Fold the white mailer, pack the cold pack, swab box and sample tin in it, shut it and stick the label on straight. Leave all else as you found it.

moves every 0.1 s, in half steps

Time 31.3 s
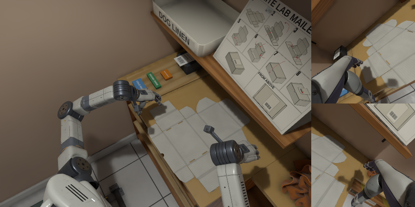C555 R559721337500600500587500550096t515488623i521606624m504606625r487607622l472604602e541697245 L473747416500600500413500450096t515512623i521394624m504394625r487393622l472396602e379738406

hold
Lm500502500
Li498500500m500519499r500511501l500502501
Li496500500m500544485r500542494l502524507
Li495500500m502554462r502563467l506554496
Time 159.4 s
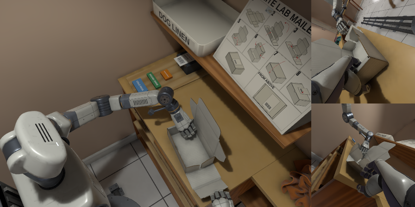C555 R542768310506585553469451582030t515524624i521570625m504569624r487571621l472572609e502720203 L516771397531594515464498593049t515484624i521417626m504423625r487422622l472420609e416739416

R492482527500500500500t500494500i500510500m500512501r500505500l500506500 Li502500500
R490484533502500501500t500496500i500508500m500510501 L500516503i502501500
R491490538507502500500t500495500i500507500m500511501r500505500l500505500 Li502502500
R490502540514504498500i500501500 Li501503500
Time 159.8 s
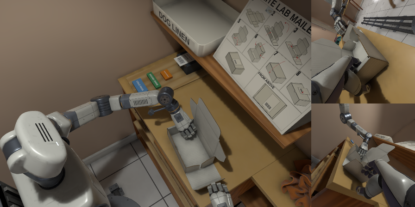C555 R540765316507583556470448580047t515519624i521579625m504581625r487576621l472578609e503721205 L516772397532594514463498593049t515484624i521417626m504423625r487422622l472420609e416739416

R490510540520504497500t500495500i500500501m500507500r500504500l500504500 Li501504500
R491514538522502497500i500499500r500503500 Li501505500
R495510536525500497500t500496500i500502500m500504500r500504500l500504500 Li501506500
R499502534527498498500e479562527 Li501506500
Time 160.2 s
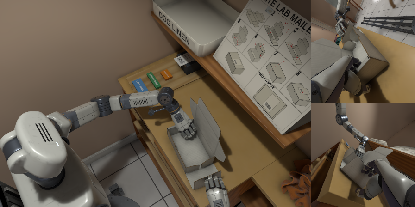C555 R539766323509573568470437571053t515514624i521579625m504586625r487580621l472582609e499733208 L516772397531594514463498593049t515484624i521418625m504423625r487422622l472420609e416739416

R502496534527498501500t500496500i500504500m500504500r500504500l501504500 Li501507500
R500494536527496501500i500505500m500498500 Li501507500
R500500536526498502500t501497500i500507500r500503500l500502500 Li501506500
R500502536526500502500i500507500l500501500e470572552 Li501505500
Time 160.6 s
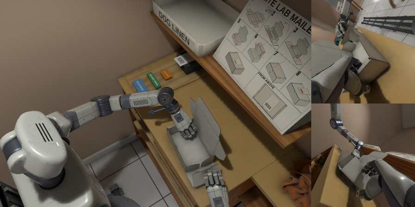C555 R539764330507559580469425558059t515511624i521583625m504585625r487584621l472586609e495744215 L516772397531594514463498593047t515484624i521423625m504423625r487422622l472420609e416739416

R500504530522500504500t500499500i501506500e469564547
Rm500499500e481538528
hold
hold
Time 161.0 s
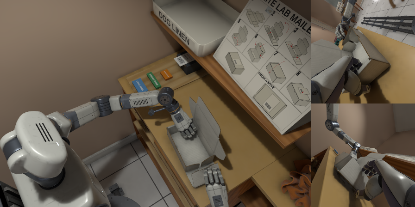C555 R538764333506553585470420552061t515510624i521586625m504584625r487584621l472586609e491752221 L516772397531594515463498593046t515484624i521424625m504423625r487422622l472420609e416739416

Ri500500501
Li502502500
R502502507503500502500i500499500
R505504509509498505500i500499500
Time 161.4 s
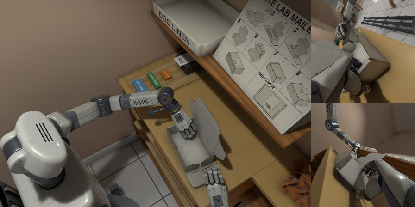C555 R538764333505552585471419551060t515510624i521585626m504584625r487584621l472586609e491753221 L516772397532594515463498593046t515484624i521423625m504423625r487422622l472420609e416739416

R507506513515496509500e486536542 Li501501501
R507508513517494511500e484542551
R506510515519494512500t500503500r500499500l500499500e485538552
R502510517517494511500t501509500i500497500m500498500e489530547
